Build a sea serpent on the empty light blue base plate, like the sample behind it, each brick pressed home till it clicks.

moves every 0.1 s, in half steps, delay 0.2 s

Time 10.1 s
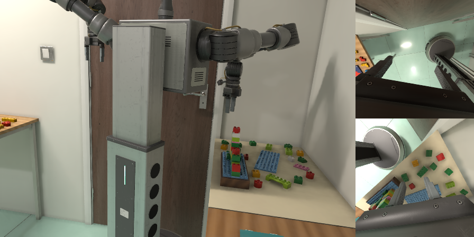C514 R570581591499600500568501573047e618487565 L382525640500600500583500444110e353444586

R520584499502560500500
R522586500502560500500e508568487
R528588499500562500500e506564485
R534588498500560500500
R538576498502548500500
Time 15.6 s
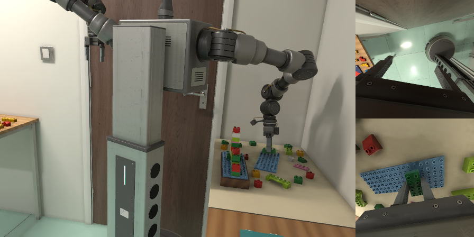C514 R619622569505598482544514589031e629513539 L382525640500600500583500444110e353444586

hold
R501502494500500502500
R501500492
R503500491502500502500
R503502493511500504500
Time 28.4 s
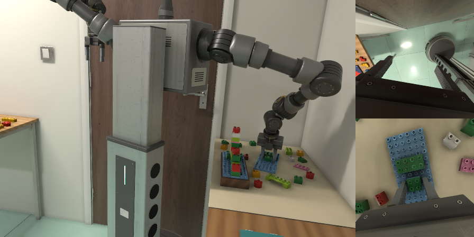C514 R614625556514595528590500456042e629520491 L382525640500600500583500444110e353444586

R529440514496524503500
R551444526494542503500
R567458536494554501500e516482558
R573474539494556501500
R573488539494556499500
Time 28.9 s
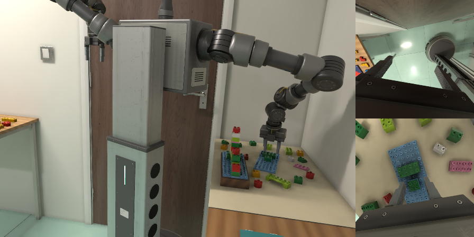C514 R620614559517596524581500441048e631515495 L382525640500600500583500444110e353444586

R573492537495556497500
R571494535497558494500
R571494535499558494500
R569494535499556492500
R571496535500556490500
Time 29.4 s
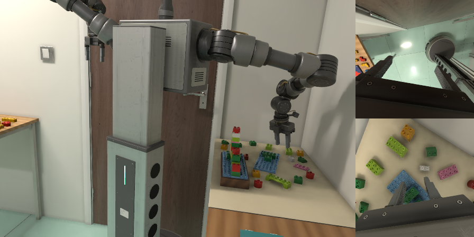C514 R638611569527596510544497410048e632515511 L382525640500600500583500444110e353444586

R571498539502556489500
R573502539502556488500
R575508538504554485500
R575516538504550485500
R566522534504540487500
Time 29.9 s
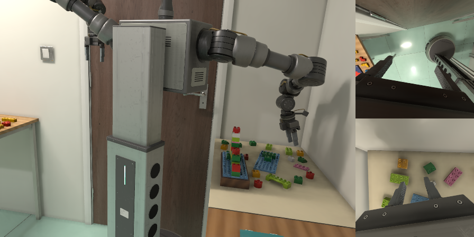C514 R655611578535593496498496400048e630518529 L382525640500600500583500444110e353444586

R553524530502528489500
R533516517
R513508506
hold
R498500498502500500500
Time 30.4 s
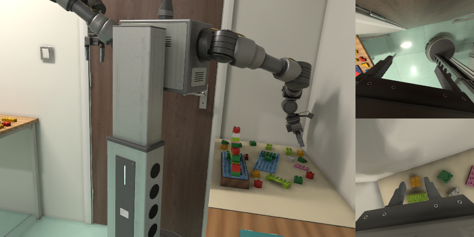C514 R668615585541591488473500404048e626522541 L382525641500600500583500444110e353444586

R500500500
hold
R500510500
R500524500
R500538500500498500500e490518516
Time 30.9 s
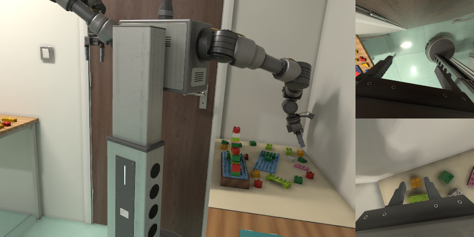C514 R668615584541591489472500404048e626523541 L382525640500600500583500444110e353444586

R502544502
R502542500
R500536500
R500522500
R500510500
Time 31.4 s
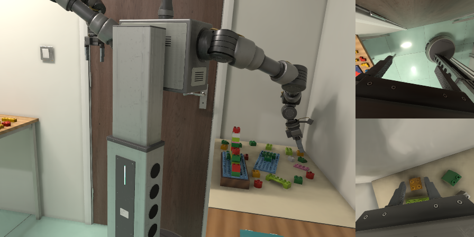C514 R668624584541591489473500404048e624528544 L382525640500600500583500444110e353444586

hold
hold
R500500500500500500460
R500500500500500500460
R500500500500500500460
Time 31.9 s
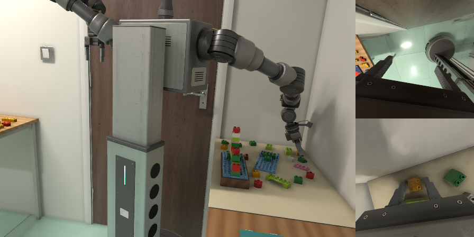C514 R668626585541591489473500404044e623529544 L382525640500600500583500444110e353444586

R500500500500500500469
hold
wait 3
R498474500
R494450499498494500500
R479440495497478505500
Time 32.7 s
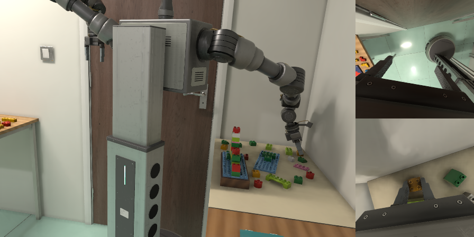C514 R668625585541591489473500404031e624528544 L382525640500600500583500444110e353444586

R460450492491460510500
R447466488490448512500
R442480489490446512500
R439490488491444510500
R440494490491444508500
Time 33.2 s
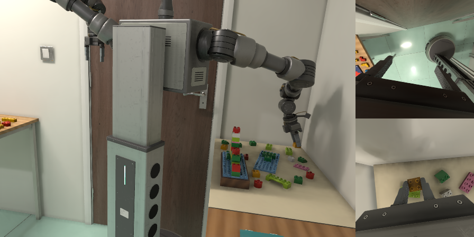C514 R659614583538593496505494400031e629519533 L382525640500600500583500444110e353444586

R441498487493444507500
R442500489493446507500e508486464
R442502489495446505500e507486468
R442504489494444503500
R440506490496444501500
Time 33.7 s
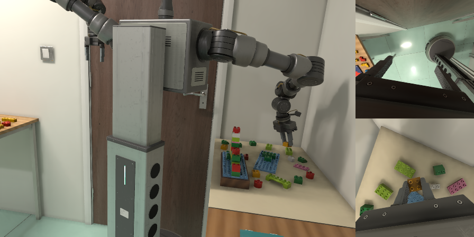C514 R643614580532594508554489416031e632516524 L382525640500600500583500444110e353444586

R441508487496444501500
R437512488496444501500
R437514488496446499500
R442518489498458498500
R450520490500472498500
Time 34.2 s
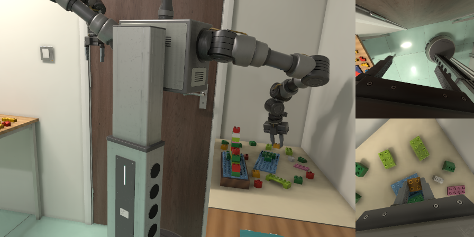C514 R630616577527595517583486446031e632516517 L382525640500600500583500444110e353444586

R470514493500486500500
R488506498
hold
R500500500
hold
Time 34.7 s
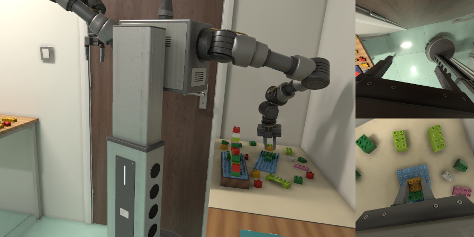C514 R623619576525595520590485458031e632518516 L382525640500600500583500444110e353444586

R500504500
R500512500
R500518500
R500520500
R500518502
R500514500
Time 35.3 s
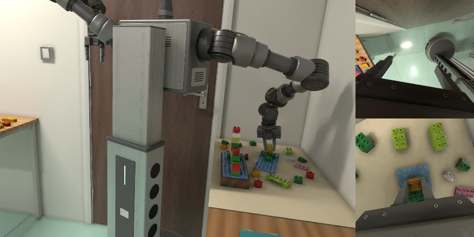C514 R623621576525595520589485458031e631520516 L382525640500600500583500444110e353444586

R500508498
R502504498
R501500496502500500500
R503500493
R503502491509500503500
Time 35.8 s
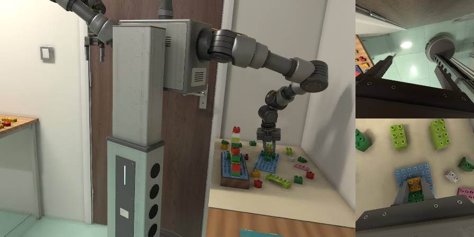C514 R623623576525595520589486458031e631521516 L382525640500600500583500444110e353444586

R503502491515500506500
R501502492522500509500
R501504494526498510500
R501508496524500508500
R502512498515500504500
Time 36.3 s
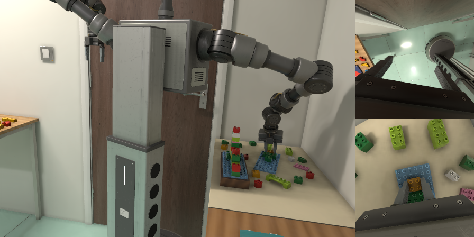C514 R623624574520592532590495457031e631521504 L382525640500600500583500444110e353444586

R502516500
R502522500
R502520500
hold
hold
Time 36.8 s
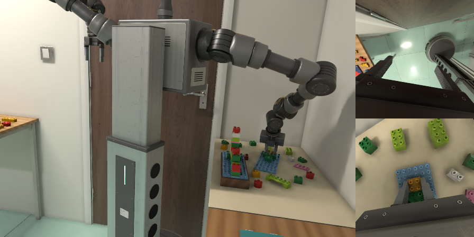C514 R624625574519590539590500456031e630522500 L381526640500600500583500444110e353444586

R502512500
R502504500498500500511
R500502500
R500502500
hold
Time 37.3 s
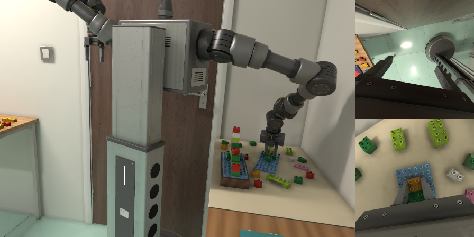C514 R624625574519590538590500456042e630522500 L382526640500600500583500444110e353444586

R498494500
R500472500e506476497
R507450505496498503506e508466497
R531440515487494506500e511456520
R557444529473492510500
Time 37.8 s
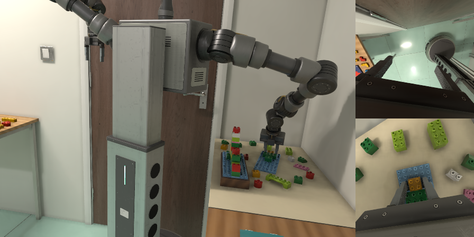C514 R624620574518591538590500457042e631518500 L382525640500600500583500444110e353444586

R582460541465490512500
R591482546462490514500
R595502547460488515500
R591512546464490516500e484498661
R578516542472492513500e472506650
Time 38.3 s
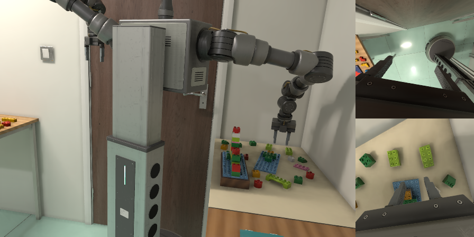C514 R642613583506599514594499465048e633512521 L382525640500600500583500444110e353444586

R560516533483494507500
R533512519
R515508506
hold
hold
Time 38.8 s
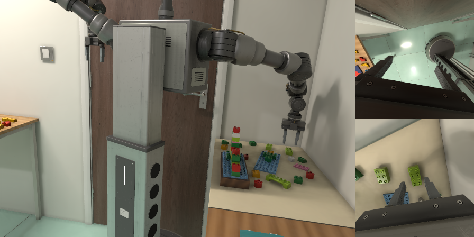C514 R654616590500600501595501469048e627514544 L382526641500600500583500444110e353444586

hold
R498516502
R498530502
R498544500498502500500
R500546500
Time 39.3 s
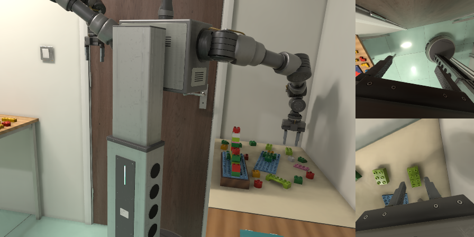C514 R654620590500600501595500469048e626516545 L382526640500600500583500444110e353444586

R502540500
R500528500
R500516500
hold
hold
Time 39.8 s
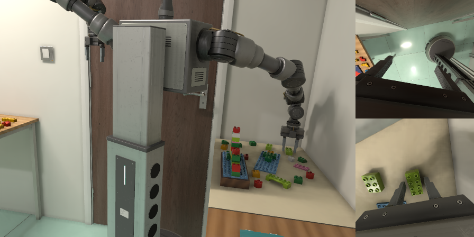C514 R654627590500600500595500468048e623522549 L382525640500600500583500444110e353444586

R502498500500500500460
R500498500500500500460
R500500500500500500460
R500500500500500500468
hold
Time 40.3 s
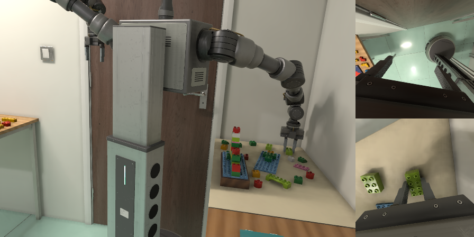C514 R654627590500600500595500468031e623522549 L382525640500600500583500444110e353444586

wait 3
R498472498502500500500
R491444495
R468426479507504503500
R439430461511508504500
R416446445517512507500
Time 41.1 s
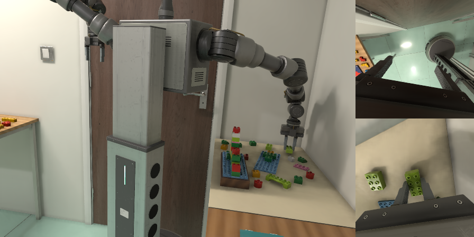C514 R653621590500600501595500468031e628516542 L382525641500600500583500444110e353444586

R405464438518512509500
R400488435518512509500
R401502437516512510500e501500394
R412514443511508508500
R432516458509506505500
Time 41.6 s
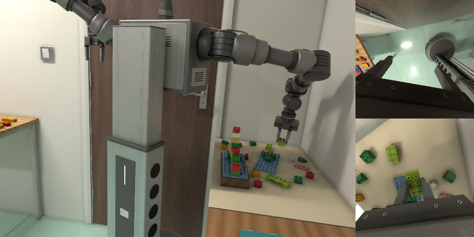C514 R630611574496599515591510459031e633511511 L382525640500600500583500444110e353444586

R461516474
hold
R498502498
hold
hold
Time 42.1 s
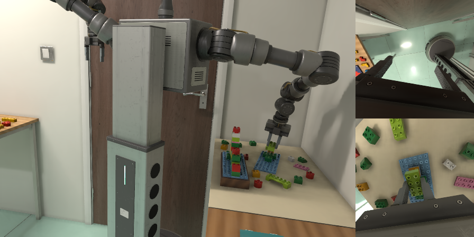C514 R622614568494598519589514457031e632512504 L382525640500600500583500444110e353444586

R500508500500500502500
R500518502
R500524502
R500522500
R502516498
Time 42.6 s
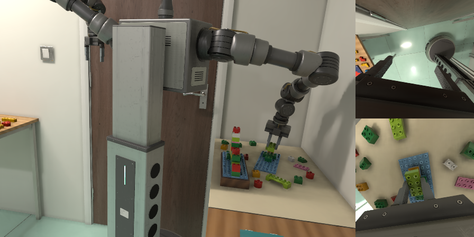C514 R621616569493598519589515457031e632514505 L382525640500600500583500444110e353444586

R500510500
R498504502
R499502504
R497502507498500500500
R497502509496500499500
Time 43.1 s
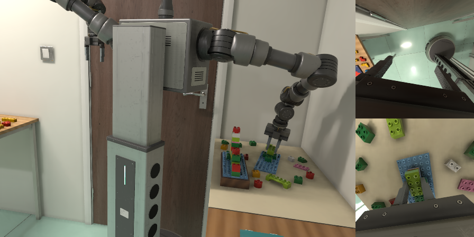C514 R621619569493598519589515457031e632515505 L382525640500600500583500444110e353444586

R497502509489500496500
R499504506481500493500
R499506504474500492500
R499508504474500492500
R498514502483500495500
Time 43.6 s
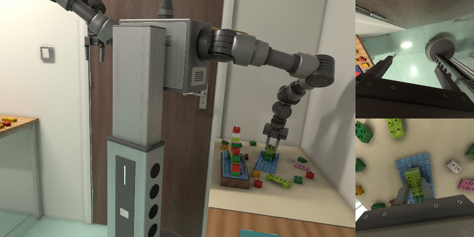C514 R621620570497600508590507456031e632515515 L382525640500600500583500444110e353444586

R500520502491500497500
R502526498498500498500
R502532498
R502530498
hold
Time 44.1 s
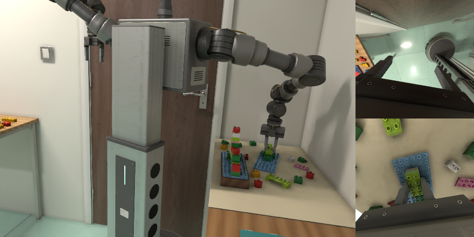C514 R621621571500600500590500456031e631517522 L381526640500600500583500444110e353444586

hold
hold
R502516498
R502506498500500502511
R502502498
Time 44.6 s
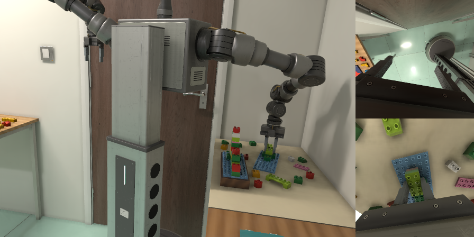C514 R621621571500600500590500456031e631517522 L381526640500600500583500444110e353444586

hold
R498500500500500500500
R498494500
R498476500e504482499
R499456506502498500506e507466495
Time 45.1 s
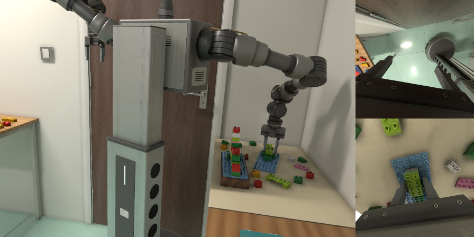C514 R621621571500600500590500456042e632517522 L382525640500600500583500444110e353444586

R495444533508488501500e505466507
R490446564514478500500e503474516
R485464592518470499500
R481484604522466496500
R479502611524464496500
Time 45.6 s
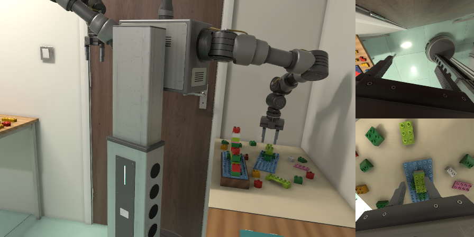C514 R619610581500600508595503468048e632510524 L382525640500600500583500444110e353444586

R482510612525462494500
R483518608523464494500
R482522602521468493500
R484524586517478495500
R489522567512486496500
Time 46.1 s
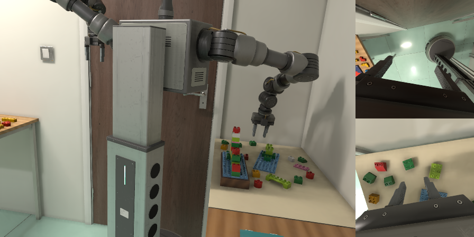C514 R614612607499597526600502497048e629515537 L382525640500600500583500444110e353444586

R493516534
R498506512
hold
hold
hold
